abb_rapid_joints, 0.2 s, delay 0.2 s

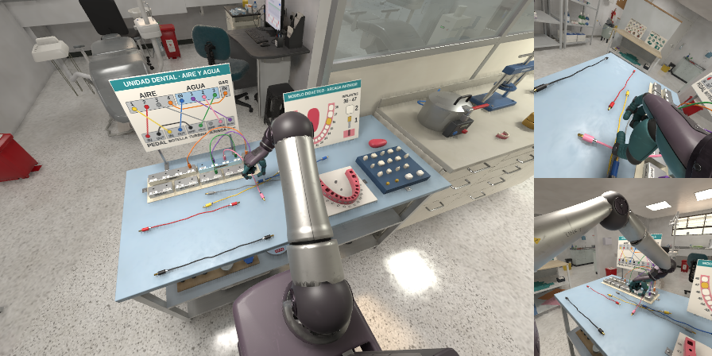R joints 11 65 -7 60 -137 -88 58, 578 -14 908, -22 12 -97, -9 98 15, 13, tips 17 27 106, 18 67 108, 6 44 74, -10 40 66, -21 39 59. Torso joints 724. Base. Camera 16 128 1605, 60 -21 -77, -33 -94 0
MoveAbsJ [11.1,65.0,-6.5,59.7,-136.8,-88.3,57.7], vmax, fine, tool0;
g_MoveTo 12.8;
Set_thumb [17.2,27.3,106.2];
Set_index [17.6,66.5,108.1];
Set_middle [6.5,43.7,74.4];
Set_ring [-9.6,40.1,65.7];
Set_little [-21.1,39.1,59.3];
Set_torso [724.4];
Set_base [0.0,0.0,0.0];

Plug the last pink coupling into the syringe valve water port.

MoveAbsJ [7.6,73.3,-10.1,50.4,-144.2,-95.3,69.2], vmax, fine, tool0;
g_MoveTo 12.9;
Set_thumb [17.2,27.1,106.2];
Set_middle [6.5,43.8,73.7];
Set_ring [-9.7,40.2,65.7];
Set_little [-21.4,39.5,58.9];
Set_base [0.1,-0.1,0.0];
